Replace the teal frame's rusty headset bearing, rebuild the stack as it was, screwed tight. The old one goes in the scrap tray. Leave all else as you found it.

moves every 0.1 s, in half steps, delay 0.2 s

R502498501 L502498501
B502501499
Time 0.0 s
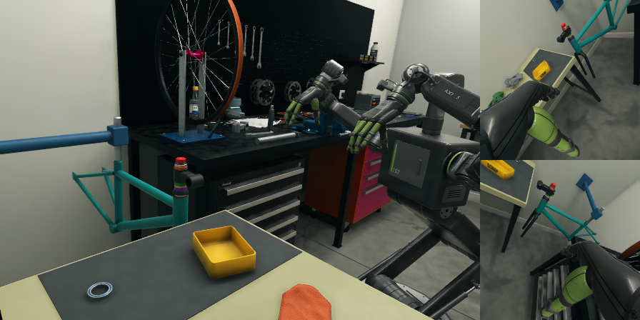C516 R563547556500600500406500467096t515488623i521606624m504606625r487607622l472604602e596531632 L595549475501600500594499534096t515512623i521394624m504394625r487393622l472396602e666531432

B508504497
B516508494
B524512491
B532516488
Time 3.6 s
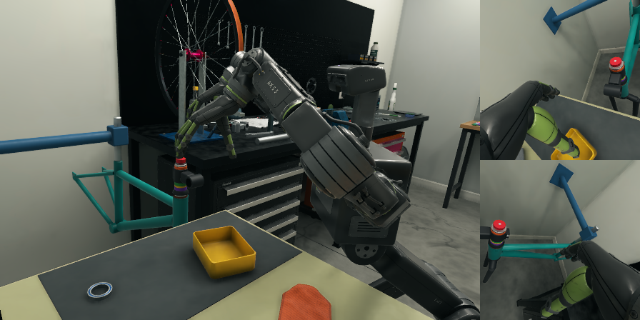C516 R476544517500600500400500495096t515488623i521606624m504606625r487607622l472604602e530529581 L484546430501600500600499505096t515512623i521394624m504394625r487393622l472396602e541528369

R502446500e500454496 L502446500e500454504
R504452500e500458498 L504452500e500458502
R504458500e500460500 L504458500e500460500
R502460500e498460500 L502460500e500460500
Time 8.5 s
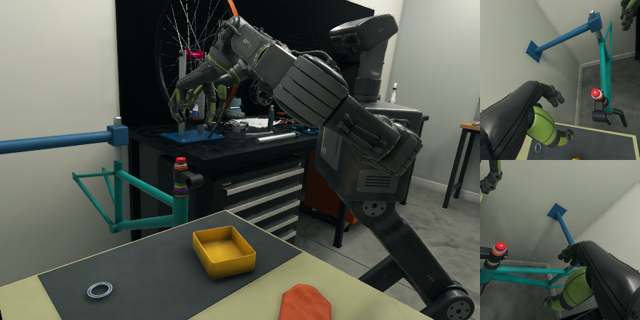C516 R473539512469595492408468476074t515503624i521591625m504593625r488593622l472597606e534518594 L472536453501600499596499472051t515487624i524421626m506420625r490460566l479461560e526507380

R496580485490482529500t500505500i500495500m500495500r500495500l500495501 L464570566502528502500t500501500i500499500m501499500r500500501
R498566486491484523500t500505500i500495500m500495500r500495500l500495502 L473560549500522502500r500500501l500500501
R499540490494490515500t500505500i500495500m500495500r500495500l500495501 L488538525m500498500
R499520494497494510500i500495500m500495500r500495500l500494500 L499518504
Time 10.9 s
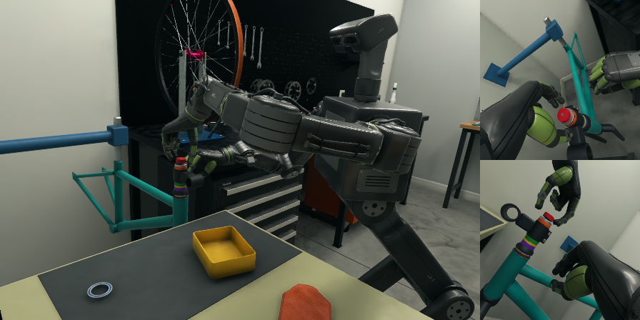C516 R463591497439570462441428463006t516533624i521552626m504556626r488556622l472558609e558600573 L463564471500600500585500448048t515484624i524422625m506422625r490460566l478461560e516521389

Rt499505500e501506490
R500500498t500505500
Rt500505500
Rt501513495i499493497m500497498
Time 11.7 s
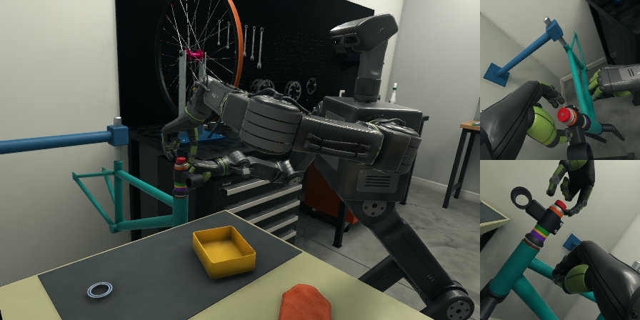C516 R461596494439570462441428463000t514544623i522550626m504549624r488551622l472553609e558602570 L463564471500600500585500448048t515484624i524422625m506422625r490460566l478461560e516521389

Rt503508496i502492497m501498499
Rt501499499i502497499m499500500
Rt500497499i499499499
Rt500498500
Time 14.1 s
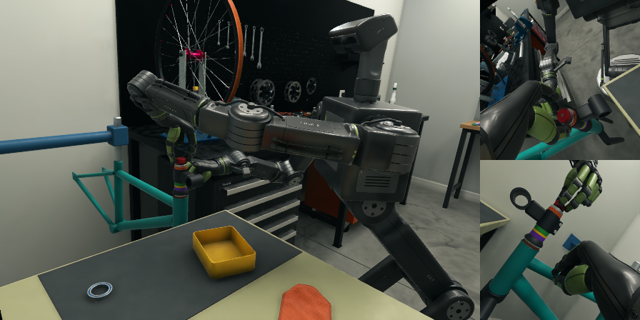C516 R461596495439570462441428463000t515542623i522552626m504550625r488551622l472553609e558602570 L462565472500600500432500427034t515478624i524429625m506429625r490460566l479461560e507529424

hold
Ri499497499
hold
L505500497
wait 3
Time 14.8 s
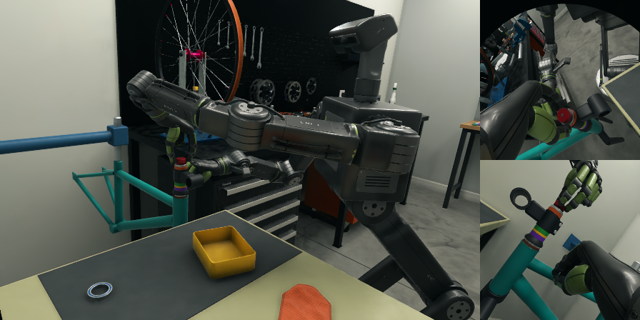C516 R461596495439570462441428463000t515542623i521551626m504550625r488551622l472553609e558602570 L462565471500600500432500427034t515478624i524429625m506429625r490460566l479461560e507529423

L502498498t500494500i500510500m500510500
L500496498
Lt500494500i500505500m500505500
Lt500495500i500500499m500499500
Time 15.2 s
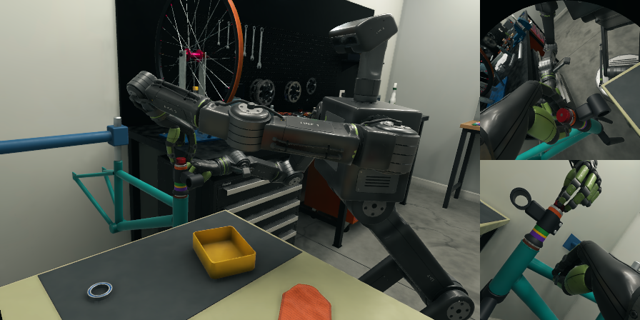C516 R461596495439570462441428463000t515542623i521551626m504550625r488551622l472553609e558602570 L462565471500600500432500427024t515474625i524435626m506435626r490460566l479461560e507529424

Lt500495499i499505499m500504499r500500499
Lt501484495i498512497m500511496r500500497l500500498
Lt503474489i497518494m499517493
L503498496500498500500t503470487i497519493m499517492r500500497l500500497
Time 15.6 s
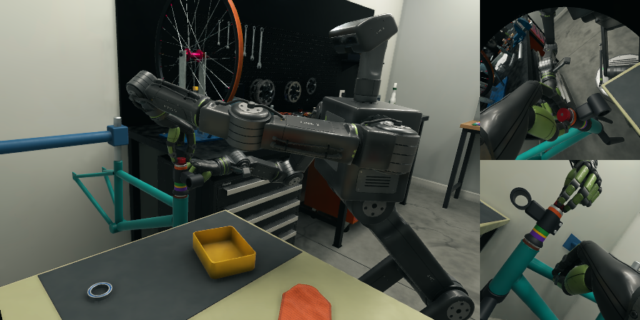C516 R461596495439570462441428463000t515542623i521551626m504550625r488551622l472553609e558602570 L462565471500600500432500427020t515471624i524435626m506436626r490460565l479461559e507529424

L503498496500488500500i497520493r500500497
Rt500501499 L503498496500474500500r500500497l501500497
Ri500498499 L505498497500456500500r500500497e502510432
L505498495500444500500t505472489i497518494r500500497l501499498
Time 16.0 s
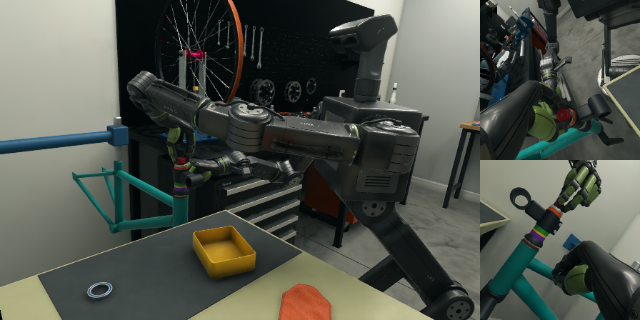C516 R461596495439570462441428463000t515542623i521551626m504550625r488551622l472553609e558602570 L462565471500600500439500421018t514470624i524436626m505437625r490460562l479461556e507530419

L507498497502438500500t505474490i497516494m500514494l500500498
L507498497502438500500t506476492i498515495m500513495r500499497l500500498
L507498497502438500500t506478493i498513496m501512496l500500498e518498432
L506498499500438500500t506480493i498512496m501511495
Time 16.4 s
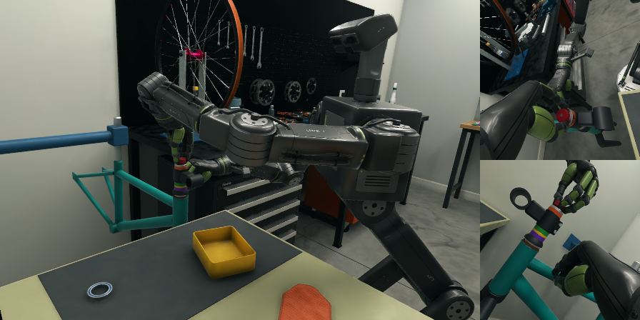C516 R461596495439570462441428463000t514542623i522551625m504550625r488551622l472553609e558602570 L462565471500600500472500404018t513470624i524437626m505437625r490460559l479460554e509532406

L506498499500444500500t506482494i498511496m500511495r499499499l500499499
L506498499502454500500t506484495i498510497m499509496
Ri500497500 L506498499502472500500m499510496r499499499l500499499
Lt507479493i497512496m500512495r500499499l500499499
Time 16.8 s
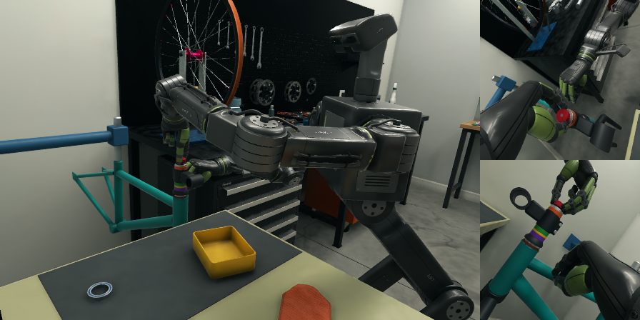C516 R461596495439570462441428463000t514542623i522551625m504550625r488551622l472553609e558602570 L462565471500600500518500402018t513470624i525438626m506437625r490459557l479460552e513531392

R502498498t501502500 Lt507477492i497514495r500498499
Lt507475491i497515495m500514494
Ri499498499 L506498499500496500500
L504498499500474500500t507476492m500513495
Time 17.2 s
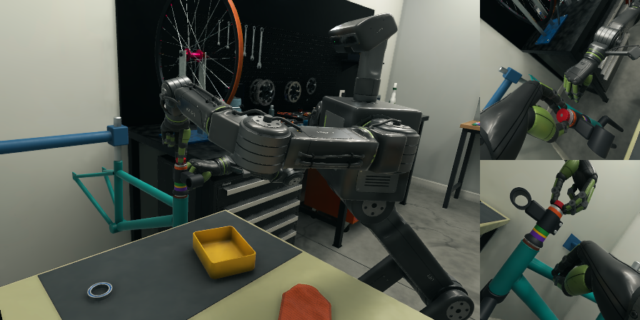C516 R461596494439570462441428463000t515542623i522551626m504550625r488551622l472553609e558602570 L462565471499600500522501403018t513470624i524437626m506437625r490457556l478459551e514531391

L500498498500448498500t507477492i498514495
L500498498500428498500m500512495
L502500498500416500500t506478492
L504500499500410500500t505478493
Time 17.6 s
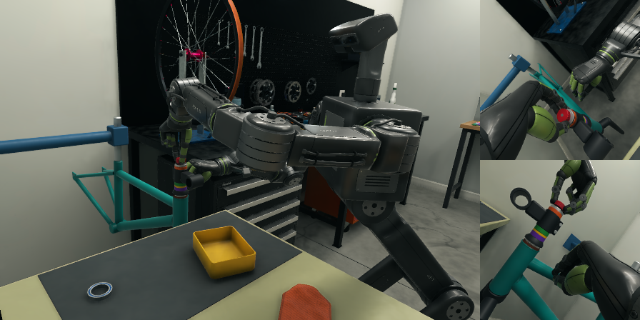C516 R461596494439570462441428463000t515542623i521551626m504550625r488551622l472553609e558602570 L462565471500600500553500415018t515471624i525437626m506438625r490457556l478459551e515527388

L504500499500406500500t505479493i497513495m499511495e495476520
L504500499500404500500
L502500500500398500500m500510496
L502500500500394500500
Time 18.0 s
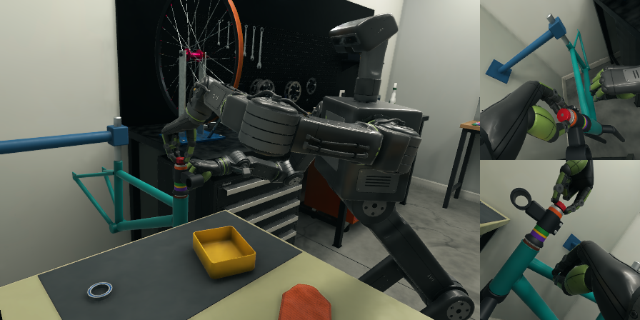C516 R461596494439570462441428463000t515542623i521551626m504550625r488551622l472553609e558602570 L462565471500600500595500467018t516470624i525437626m506438625r490457556l478459551e515521392

L502500500500392500500t504478493i497514496m500510496e483464591
L500500500500392500500
L500500500500392500500e487484603
L500500498500392500500e495484604
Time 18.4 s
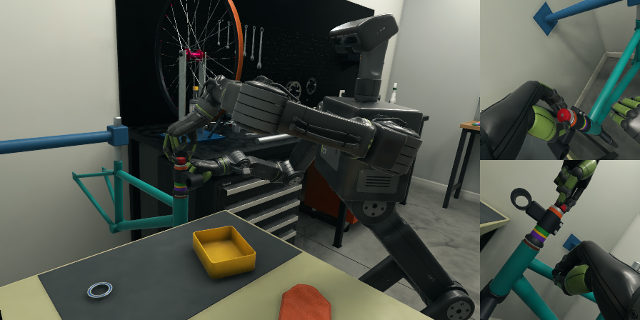C516 R461596494439570462441428463000t515542623i521551626m504550625r488551622l472553609e558602570 L462565471500600501590499544018t516471624i524438626m506439625r490457556l478459551e511515409

L500500498498392500500
L500500498498396500500t504478493i498511496m500508497e504508598
L500500498500406500500e511496592
Rt500502499 L500500498500428500500t505480494m500507497e518488575
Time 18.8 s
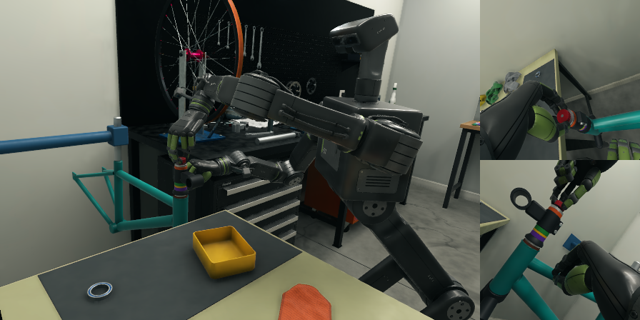C516 R461596495439570462441428463000t515542623i521551626m504550625r488551622l472553609e558602570 L462565471500600500533500595018t515472624i524438626m506439625r490457556l478459551e511514430

L500500498500462500500i498510497
hold
Lt506480494
hold
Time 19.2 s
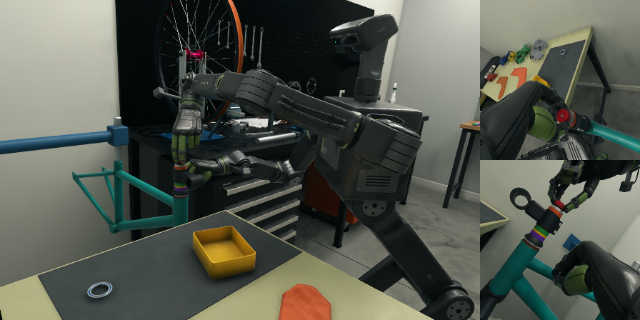C516 R461596495439570462441428463000t514542623i521551626m504550625r488551622l472553609e558602570 L462565471500600500500500600018t514472624i524438626m506438625r490457556l478459551e513513440

Lt503488497i499507498m500505498
L500500498t500498500i500501500m500501500
L502500500500510502500t500502500i500498500m500498500
L502500500500536500500t500503500i500496500m500496500e495496467
L502500500500564500500t500506500i500492500m500492500r500501501l500501501e490498440
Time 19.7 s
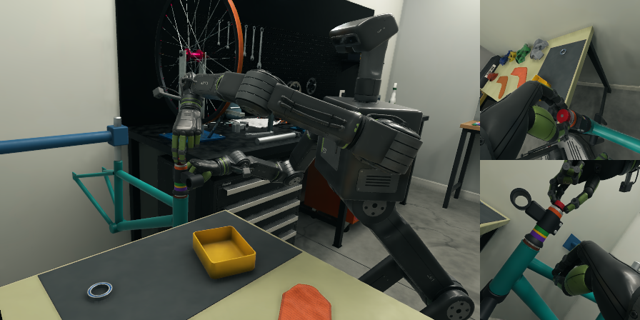C516 R461596495439570462441428463000t514542623i521551626m504550625r488551622l472553609e558602570 L462565471500600500501500600020t514473625i524437626m506438625r490457556l478459551e513512440

L502498498500590500500t500505500i499492500m500492500r500501502e497480421
L503496496500606500500t501502500i499496500m500495500r500502506l501502505
L505496497500612500500t501499500m500499500r500501504l501501504
L504498499500612500500r500501507
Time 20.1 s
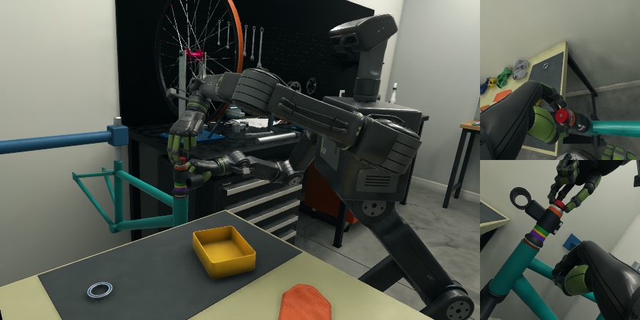C516 R461596495439570462441428463000t514542623i521551626m504550625r488551622l472553609e558602570 L462565472500600500551500586034t514478625i524429626m506429625r490458557l478459552e512509423

L502498498500610500500l500500502
L502498498498610500500r500501504e516516401
L502498498498612500500l500500502
L504498499500608500500r500500501
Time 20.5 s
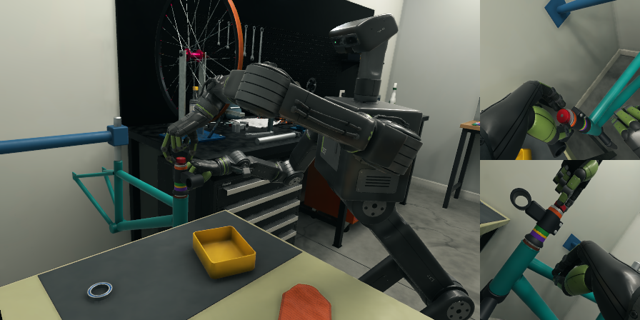C516 R461596494439570462441428463000t514542623i521551626m504550625r488551622l472553609e558602570 L462565471500600500598500520032t515477625i523429626m506429625r490460565l478461556e514510402

L503500496500600500500l500500502e512538441
L500500498500592500500
L500498500500588498500
L500498500500584498500l501500501e492536499
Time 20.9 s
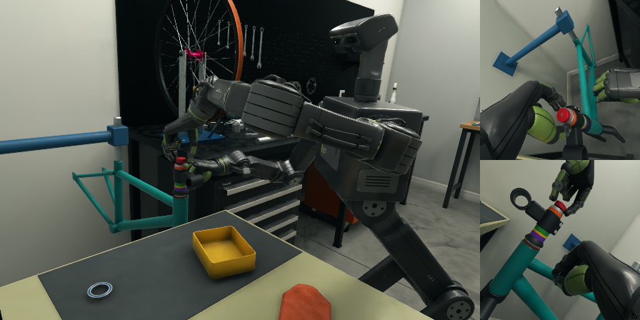C516 R461596494439570462441428463000t514542623i521551626m504550625r488551622l472553609e558602570 L462565471499600499584500446032t515477625i523429626m506429625r490460566l478461558e517517389

L500498498500584500500
L502498500500588500500
L502500500500592500500
L500500500500600500500e469522578
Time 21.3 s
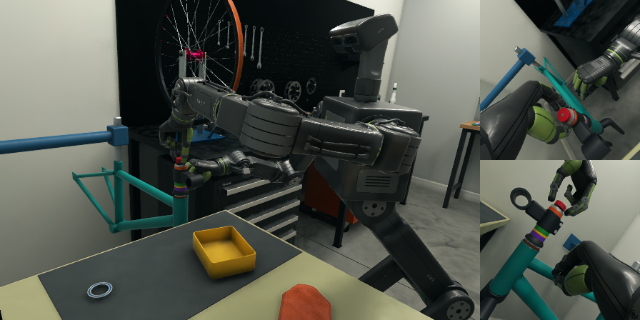C516 R461596494439570462441428463000t514542623i521551626m504550625r488551622l472553609e558602570 L462565471500600499543500410032t515477625i523429626m506429625r490460566l479461559e516523389

L500498500500608502500
L502496500500602502500
L502500500498588502500
L504498499498562502500
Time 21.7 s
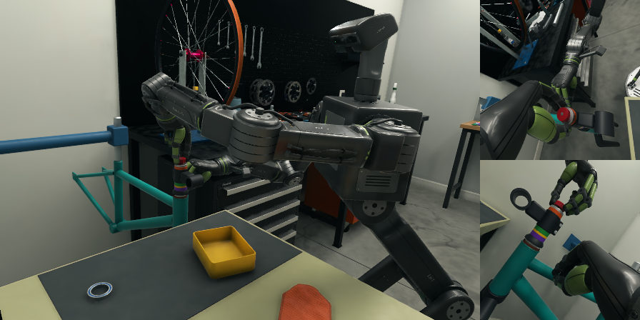C516 R461595494439570462441428463000t514542623i521551626m504550625r488551622l472553609e558602570 L462565471500600500472500404032t515477625i523429626m506429625r490460566l479461559e509529404

L505498497498530502500
hold
hold
hold
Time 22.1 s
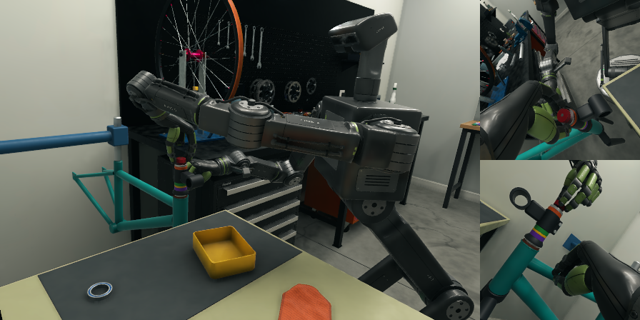C516 R461596495439570462441428463000t514542623i521551626m504550625r488551622l472553609e558602570 L462565472500600501432501427032t515477625i523429626m506429625r490460566l479461559e507528423

Lt500494500i500507500m500505500
hold
Li500507500m500505500
L502498498500496500500t500495500i500502499m501505500
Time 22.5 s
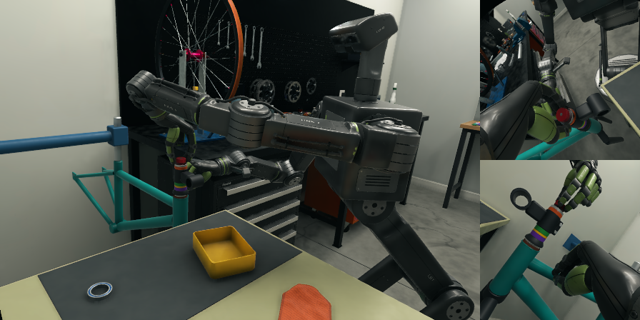C516 R461596494439570462441428463000t514542623i521551626m504550625r488551622l472553609e558602570 L462565471500600500432500427027t515474625i523432626m506432625r490460566l479461559e507527423

L501498496500472500500t500496499i500505498m500502499
L501498496500444500500t501487496i499509497m500505497r500500498l500500498e506506412
L503498494502418500500t502480493i498513497m499508496r500500497
L505498497502402500500t503479492i498514496m500510496l501500497
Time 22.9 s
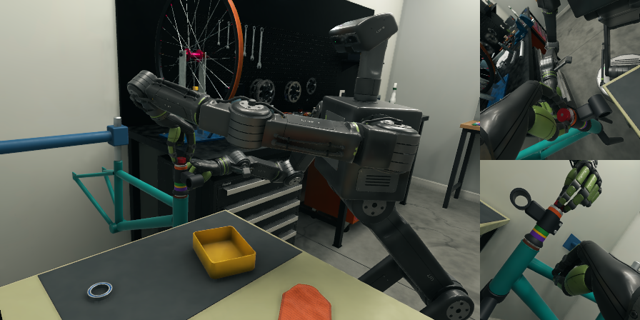C516 R461596495439570462441428463000t514542623i521551626m504550625r488551622l472553609e558602570 L462565472500600499438499422022t515471625i524434626m506435626r490460566l479461559e507528420

L504498499502396500500r500500497
L502496500502398500500i498514495r500500497l501499498e534466418
L502496498504404501500t505480493l500500498
L504498499502412502500i497513496m499508497r500500497l500500498
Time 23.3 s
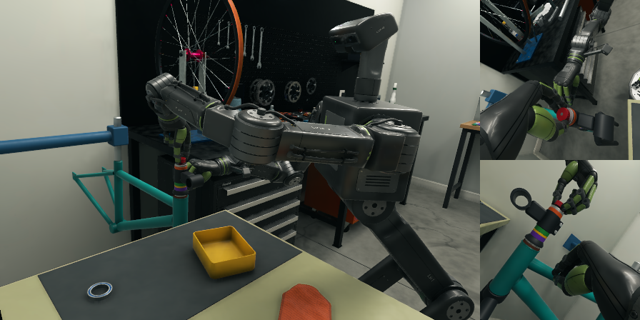C516 R461596494439570462441428463000t514542623i521551626m504550625r488551622l472553609e558602570 L462565471500600499509499400018t514469624i525436626m506436625r490460562l479461556e513526393

L502498500502416500500t505481493l500500498e520442487
L502498500502416500500t505480493r500499497l500499498
L502498500502416500500t504481494i497512497m500506498r500499497l500499498
L502498500500412500500t503486496i498510497m500503499l500499498e493474531
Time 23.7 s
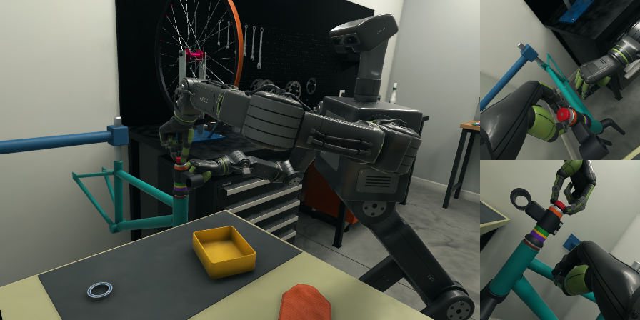C516 R461596494439570462441428463000t514542623i521551626m504550625r488551622l472553609e558602570 L462565471500600500568500426018t515470624i525436626m506437624r490460559l479460554e518514389

L502498500500402500500t503485496i498511497r500499498e483488548
L500500502502392500500t503483495i498512496m500505498l500499499
L500498500502386500500t504480493i498513496m500506497r499499499
L500498500500386500500t505478492m500507497r499498499
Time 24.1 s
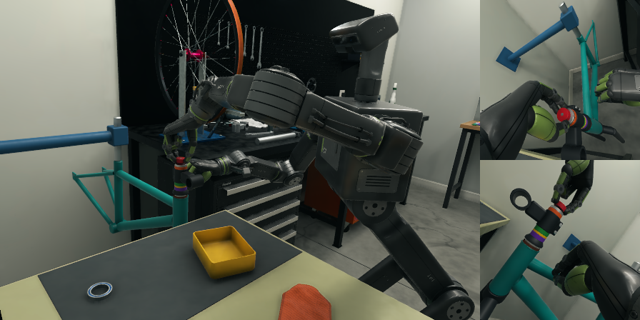C516 R461596494439570462441428463000t514542623i521551626m504550625r488551622l472553609e558602570 L463565471500600500599500485019t515470624i524436626m506437625r490459557l478459551e516509399

L500498500500386500500e484492609
L500498500500386500500t505477492m500506498
L500498500502386500500e487530603
L500498498502390500500
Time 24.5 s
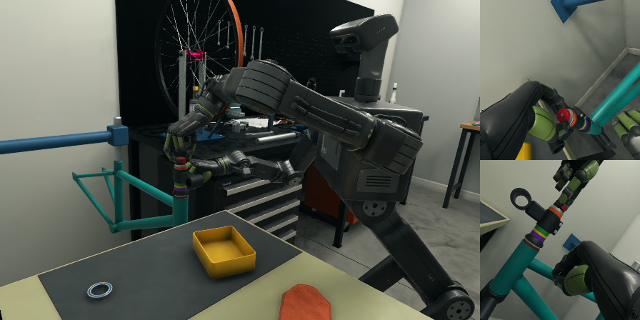C516 R461596495439570462441428463000t514542623i521551626m504550625r488551622l472553609e558602570 L463565472500600500577500564018t514471624i525437625m506437624r490457556l478458551e512507420

L500500498500400500500e503526591
L500500498500420500500t508478492i497511496e512502583
L500498498502456500500
hold
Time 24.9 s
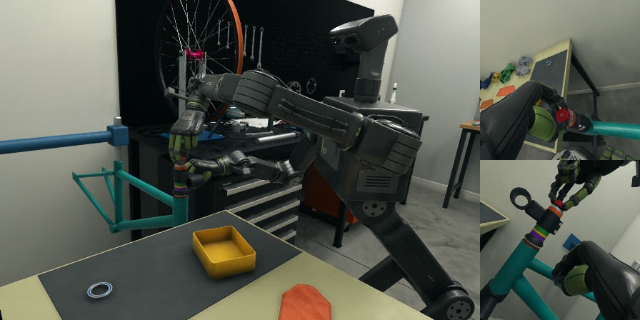C516 R461596495439570462441428463000t514542623i521551626m504550625r488551622l472553609e558602570 L462565472500600499519501598018t513470624i525437625m506437625r490457556l478458551e512513435

L501498496502498498500
hold
hold
Lt504485496i499508498m500504498
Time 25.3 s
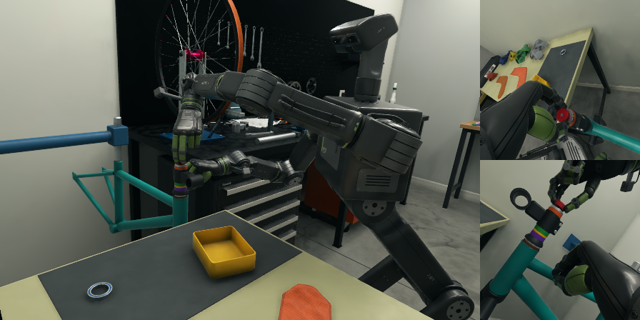C516 R461596495439570462441428463000t514542623i521551626m504550625r488551622l472553609e558602570 L463565472500600499500501600018t514470624i524436625m506437625r490457556l478458551e513512441

Lt501497499i500502499m500501499
Lt500502500i500498500m500498500
Lt500503500i500496500m500496500
Lt501505500i500494500m500494500r500501501l500500501
Lt501505500i500495500m500495500r500502504l501502503
Lt501503500m501497501r500501503l500501503
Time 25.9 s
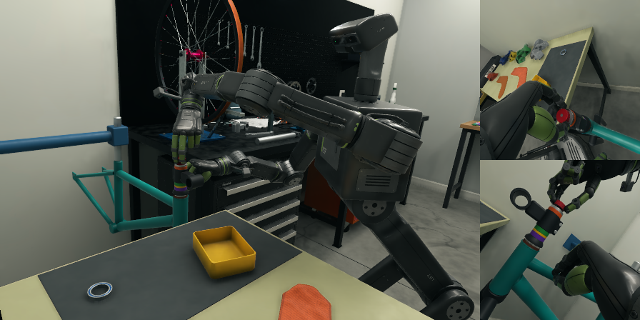C516 R461596494439570462441428463000t514542623i521551626m504550625r488551622l472553609e558602570 L462565472500600499500501600025t514473624i524433626m505434624r490457556l478458551e513512441

Lr500501506l501502505
L504498499500508500500l500501503
L504500499500532500500r500500502e494498471
L502498498500562500500r500500502l500500502e490498442
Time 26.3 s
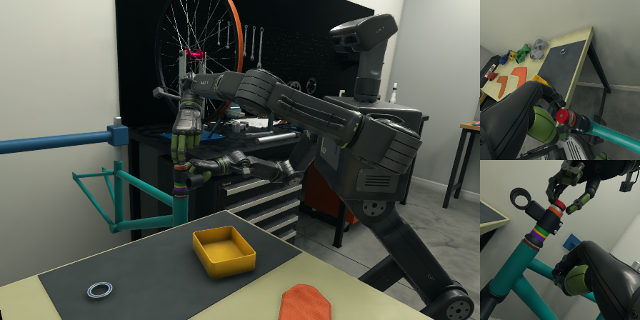C516 R461596495439570462441428463000t514542623i521551626m504550625r488551622l472553609e558602570 L462565472500600500500500600032t515477624i524429625m506430625r490459560l478460554e513512441

L501496496500588500500r500500502
L501496496500604500500e505468410
L503498496500610500500r500500502l501500502
L505500497498612500500
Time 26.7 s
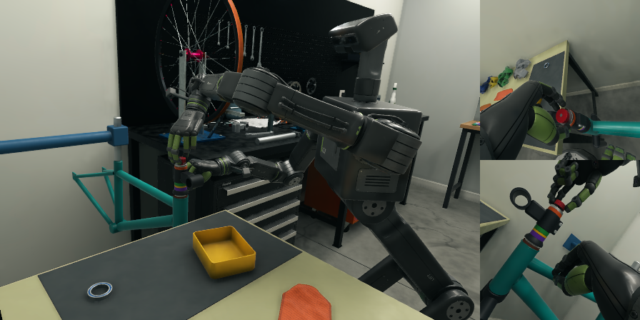C516 R461596495439570462441428463000t514542623i521551626m504550625r488551622l472553609e558602570 L462565472500600500541500591033t515477624i524429625m506430625r490459564l478461558e511511429

L504498499498612500500
L504498499500612500500r500501501
L502498498500612498500
L503498496500608498500e516536419
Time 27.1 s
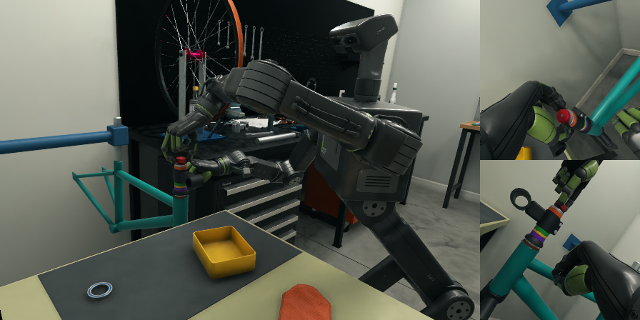C516 R461596494439570462441428463000t514542623i521551626m504550625r488551622l472553609e558602570 L462565472500600499598500522033t515477624i524429625m506430625r490459566l479461559e515509402

L502500498500600500500
L500498498500592500500
L500500498500588500500e501538478
L500498500500586500500
